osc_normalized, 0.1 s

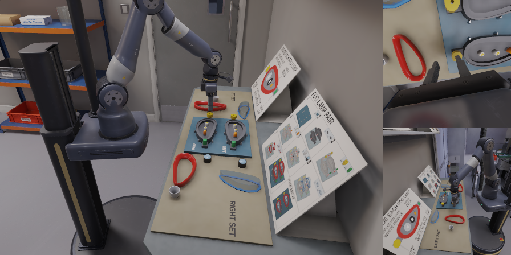R 464 117 85, 1 -1 -100, -7 -100 1, 42. Base. Camera 307 -953 625, 6 85 -52, 100 -7 -1

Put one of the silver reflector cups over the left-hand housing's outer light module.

[0.051, 0.176, 0.002, -0.005, 0.001, 0.105, 0.11, 0.000, 0.000, 0.000]
